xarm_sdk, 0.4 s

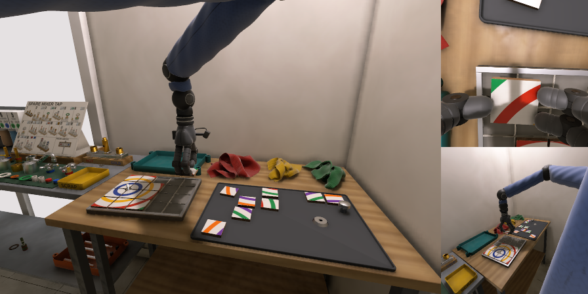R 743 -72 79, 0 -1 -100, -91 -42 0, 46, tips 0 -35 159, 15 33 160, -15 33 160. Base. Camera 225 -571 390, 79 54 -29, 56 -83 -1
arm.set_servo_cartesian([743.1, -72.0, 79.4, -180.0, -0.6, -65.3])
arm.set_gripper_position(257)
arm.move_thumb(0.0, -35.1, 158.8)
arm.move_index(15.2, 33.4, 160.1)
arm.move_middle(-15.2, 33.4, 160.0)
base.move(0.0, 0.0, 0.0)

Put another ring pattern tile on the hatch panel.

arm.set_servo_cartesian([716.0, 29.5, 55.1, -179.9, -0.1, -64.0])
arm.set_gripper_position(175)
arm.move_thumb(0.0, -30.9, 157.3)
arm.move_index(15.2, 30.8, 159.1)
arm.move_middle(-15.2, 30.2, 159.0)
base.move(0.0, -0.1, 0.0)
